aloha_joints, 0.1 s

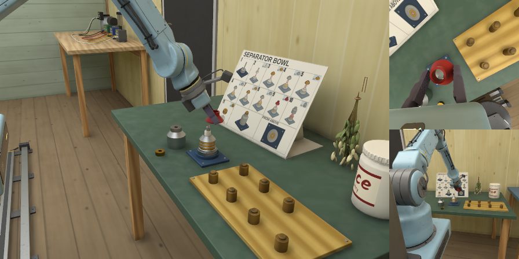R joints -6 50 -13 100 58 -3 144, 693 -66 141, 53 -21 -82, -36 -93 1, 46. Torso joints 482. Base. Camera 287 -787 449, 40 83 -38, 90 -43 0
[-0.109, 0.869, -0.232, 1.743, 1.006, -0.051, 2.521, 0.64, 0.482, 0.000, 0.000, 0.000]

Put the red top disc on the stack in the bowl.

[-0.173, 0.914, -0.226, 1.717, 1.042, -0.077, 2.534, 0.51, 0.482, 0.000, 0.000, 0.000]
